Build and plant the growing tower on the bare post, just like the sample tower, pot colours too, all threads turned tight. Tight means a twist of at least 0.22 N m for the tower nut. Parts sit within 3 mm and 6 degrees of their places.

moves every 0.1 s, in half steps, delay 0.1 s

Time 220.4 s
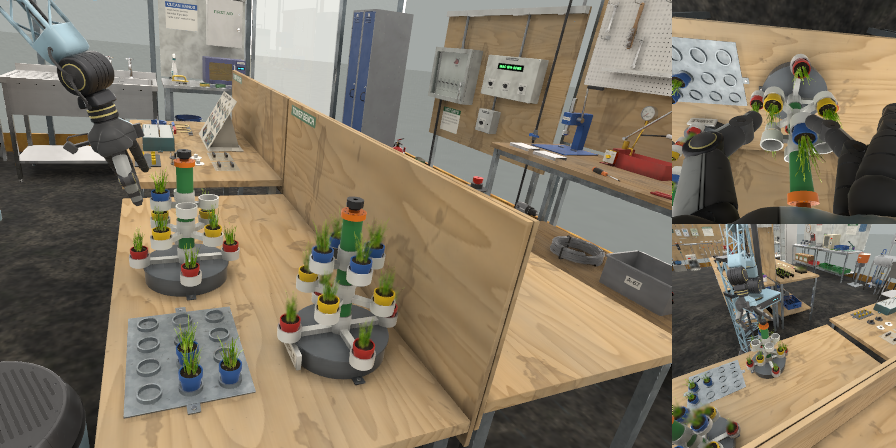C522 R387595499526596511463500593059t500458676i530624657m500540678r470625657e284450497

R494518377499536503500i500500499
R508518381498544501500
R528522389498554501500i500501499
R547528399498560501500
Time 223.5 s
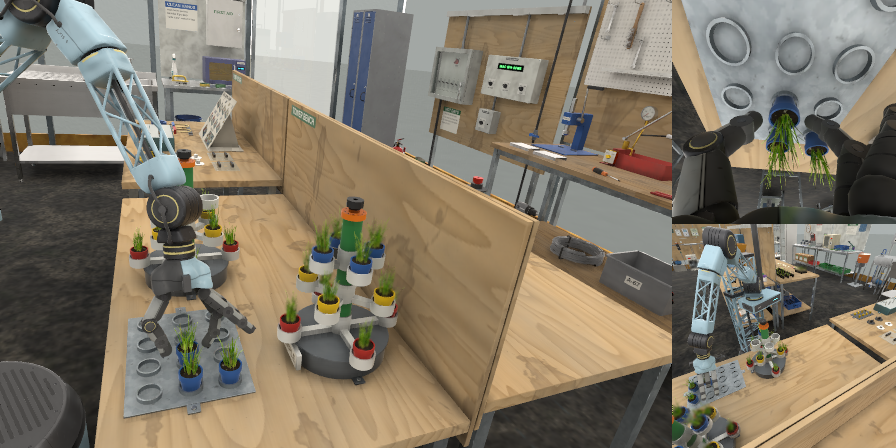C522 R439649436513596476588500547055t500459676i530624657m500537678r470623658e364494485

R498506501t500507500m500494500
Rt500510500m500495500
Rt500505500m500495500
R500500500t500505500m500495500
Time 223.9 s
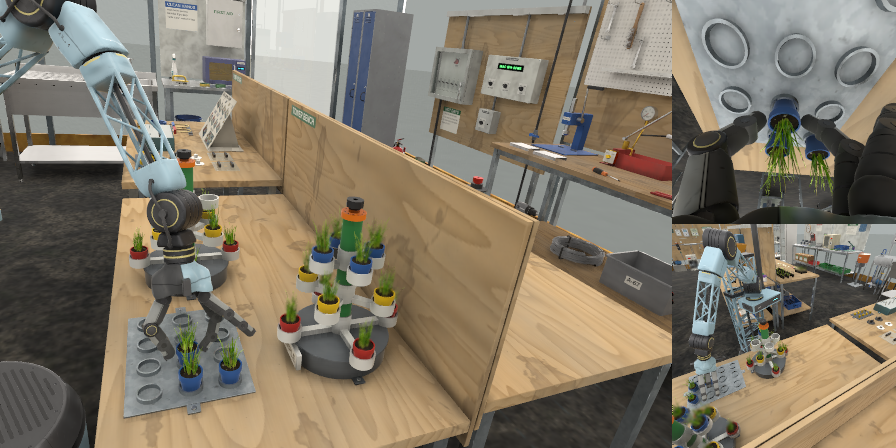C522 R439651436513596476588500547044t500465676i530624658m500533678r470625656e364495485

Rt500501500m500498500
Rt500504499i500499501m500494499r500496503
R500496500t500505499i500495505m500493498r500493506
R501480502t500506499i500492507m500492498r500493506
R501460506i500491507m500492498r500492506
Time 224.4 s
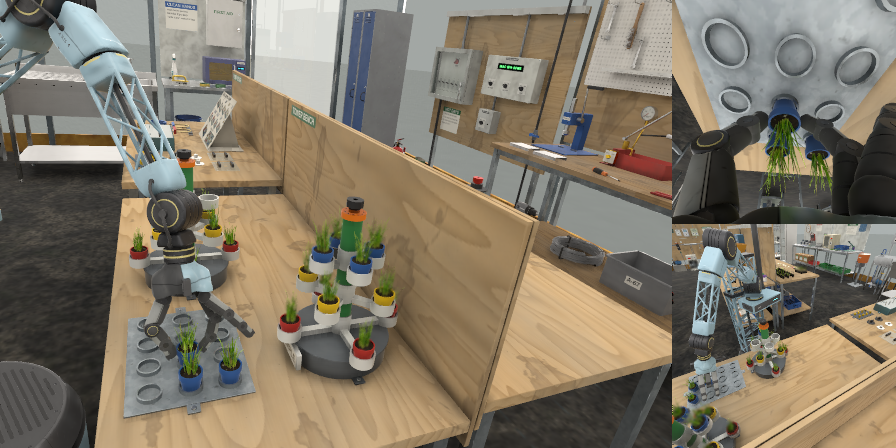C522 R439650436513596476588500548040t500468676i530622659m500531678r470622659e364494485

R503442528i500492506r500492506
R507432553i500494504r500492506
R511426582i500494504r500492505
R516422600i500494504r500492505
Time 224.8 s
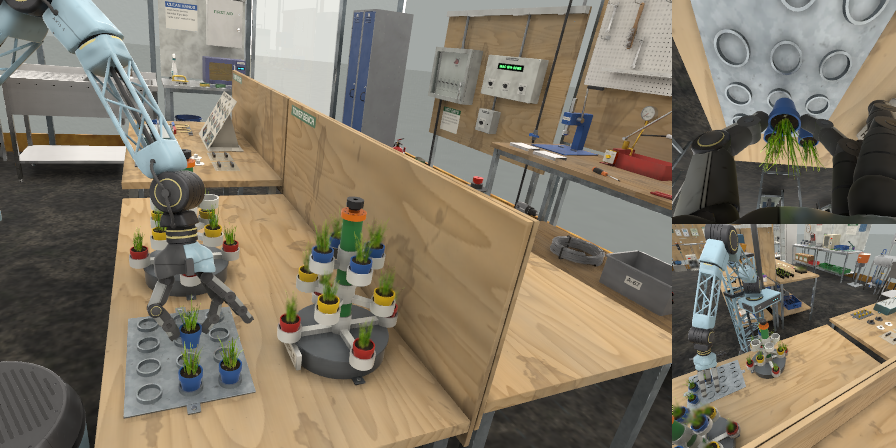C522 R440638444513596476588500548039t500468676i530611668m500531678r470612667e357486493

R517422611
R517424615498502501500i500496502r500494504
R516428618
R515430619500502500500
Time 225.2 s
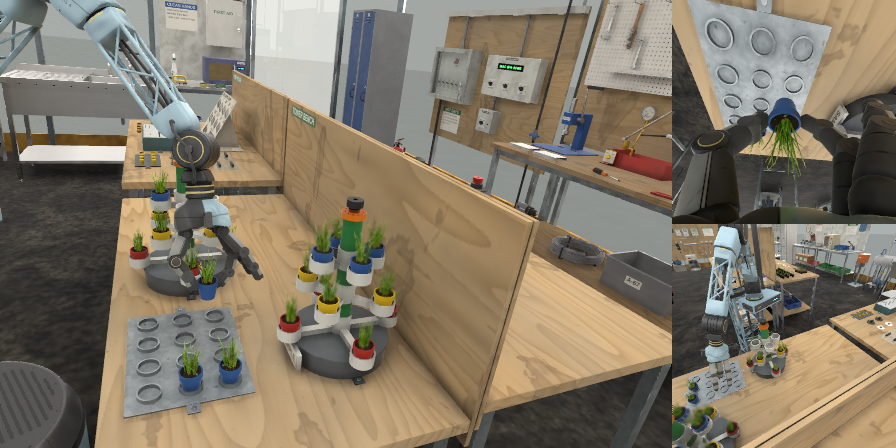C522 R444621468513596475588500547039t500468676i530605671m500531678r470604672e349478507

R512432618i500496502r500499500
R510434619501502502500
R511434621501502502500
R507438622i500497501r500499500
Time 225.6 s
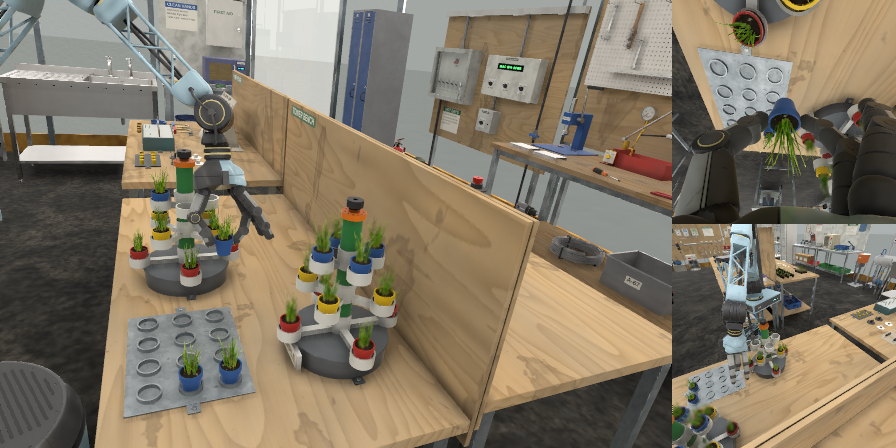C522 R446608490513596475589500546039t500468676i530602673m500531678r470601673e343475515

R503438623500502500500
R497438624
R487440622500502500500
R474446619
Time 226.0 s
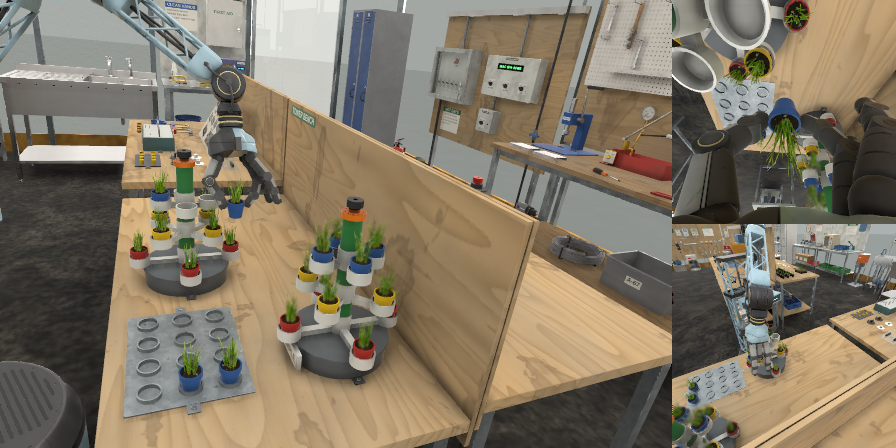C522 R447595516513596475589500545039t500468676i530599674m500531678r470600673e337473525

R456454611501502502500
R438462598501502502500
R417476575
R401488552500502500500
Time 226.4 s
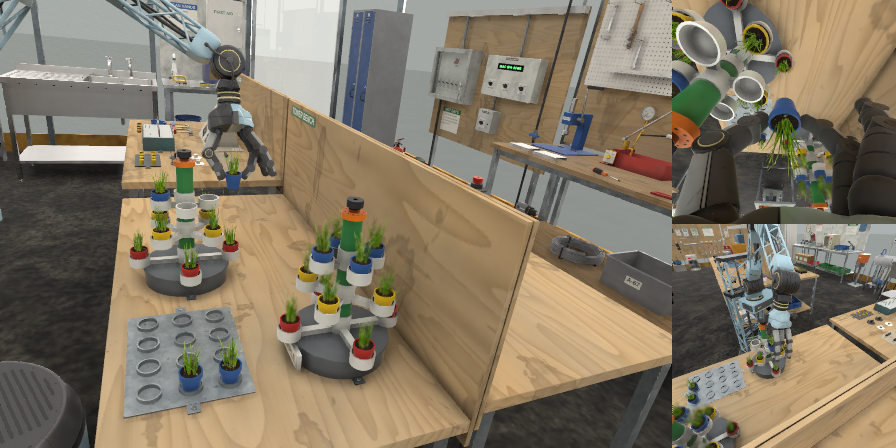C522 R438585539512596475590500543039t500468676i530599674m500531678r470600673e328469532

R389500522
R390510497
R407520477
R430526469
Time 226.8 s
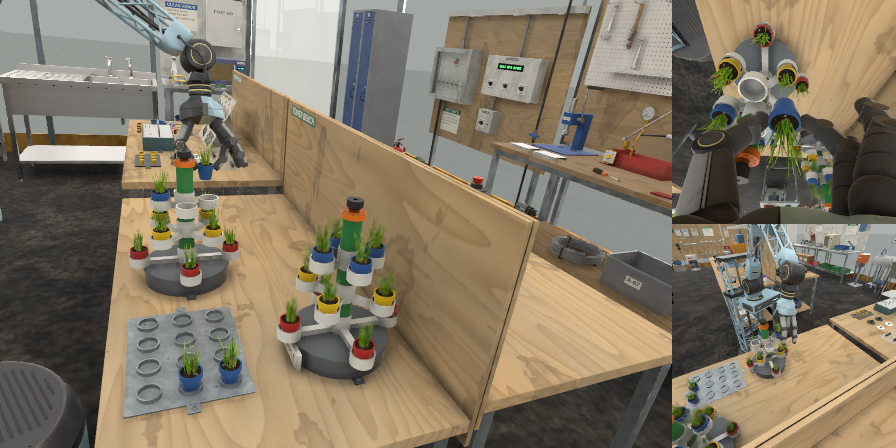C522 R416585545513596475590499543039t500468676i530599674m500531678r470600673e312461530

R460528476
R482524487
R495514496
R499506498
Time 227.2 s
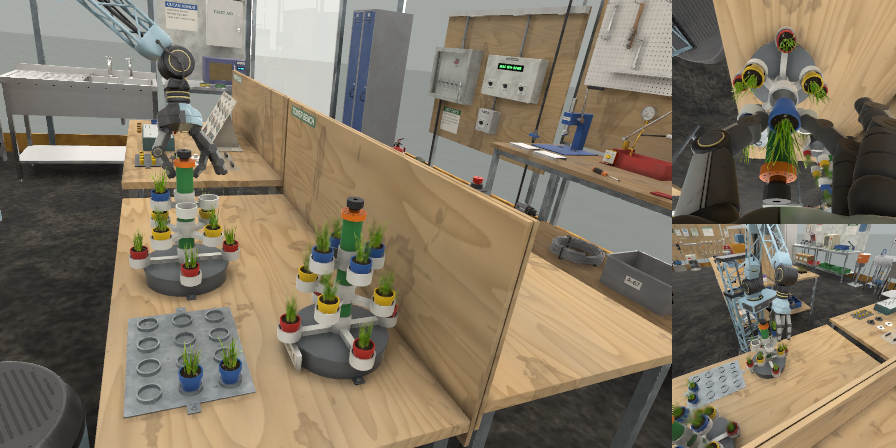C522 R406591541512596475590500543039t500468676i530599674m500531678r470600673e307458527

hold
hold
hold
R498506501
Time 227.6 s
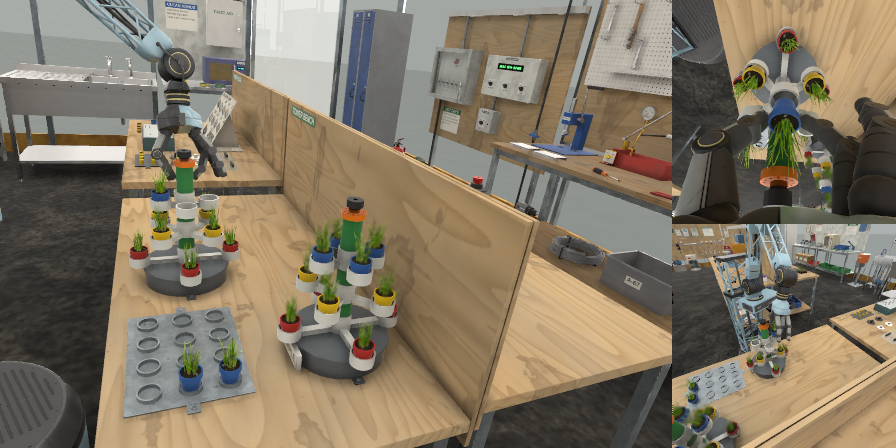C522 R405591540512596475590500543039t500468676i530599674m500531678r470600673e307458527

R497512499501500502500
R497522499
R500530500
R500530500
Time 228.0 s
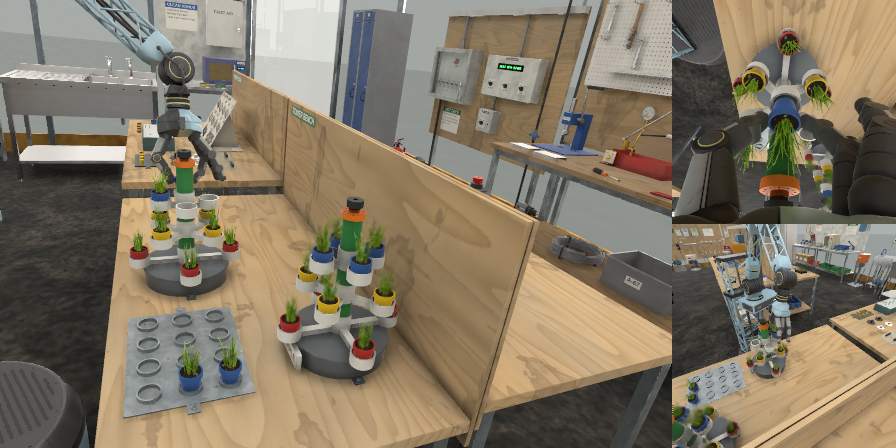C522 R405594540511596475590500543039t500468676i530599674m500531678r470600673e309459527

R500522500t500504499m500494499
R500512500t500501500m500498500
R500504500t500499500m500501500
hold
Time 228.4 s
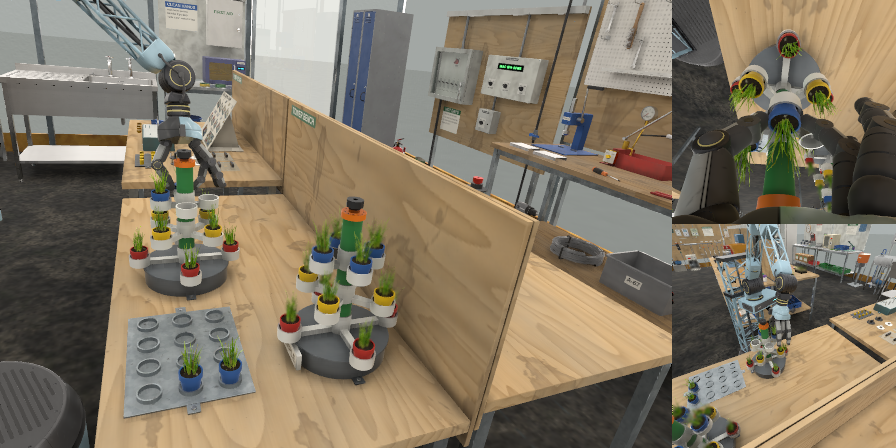C522 R405598541511596475591500543041t500468676i530599674m500532678r470600673e311460529

Rt500499500m500501500
Rt500499500m500501500
Rt500497500m500503500
Rt500492500i500508496m500506500r500508496
Rt500490500i500514492m500508500r500514491
Rt500493500i500516490m500506500r500516490
Ri500515490r500515489
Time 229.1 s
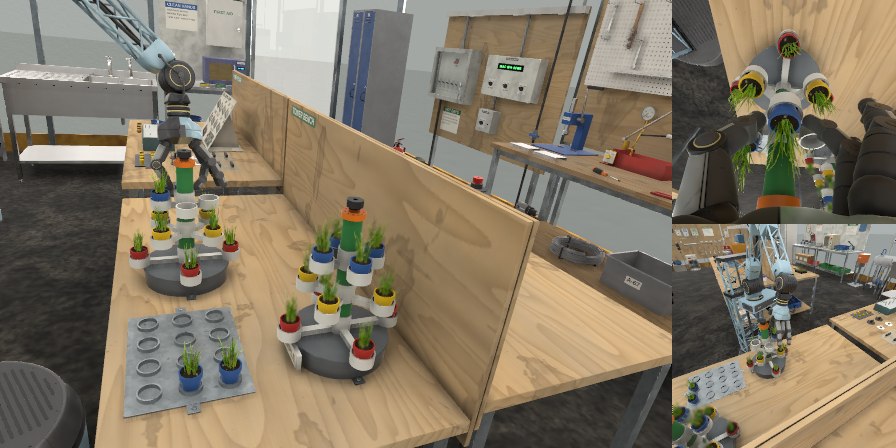C522 R405598540511596475590500543053t500461676i530606671m500537678r470607670e311460529

R500496500i500512491r500511492
R498476505i500508493r500508494
R496452509i500504496
R497428508i500503497r500502498
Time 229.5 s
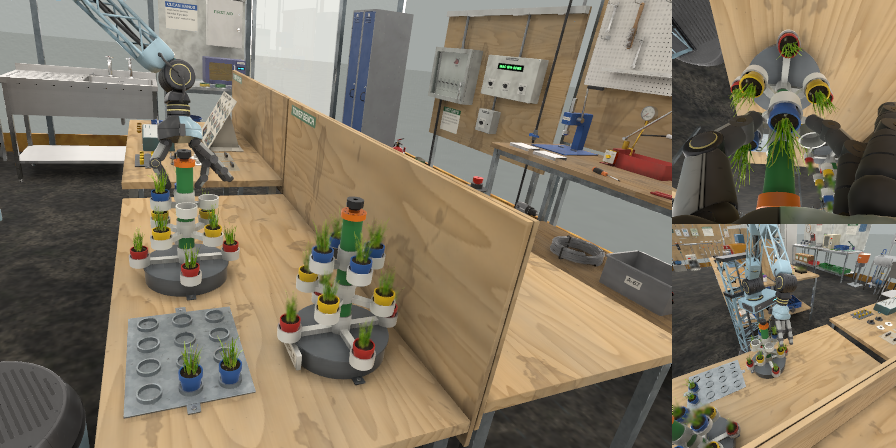C522 R405597541511596475590501543059t500458676i530622660m500540678r470623659e310460529

R500414500
R507402483500502500500
R515400463500506500500
R525410444500510500500
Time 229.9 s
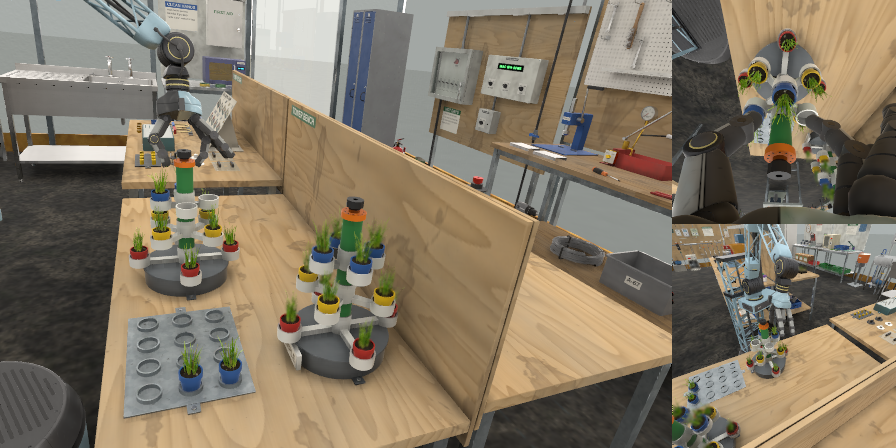C522 R406576539511596476591500542059t500458676i530624657m500541678r470624657e301455521

R534430431500514500500
R541460415498516501500
R548486403498520501500
R555514394498522501500
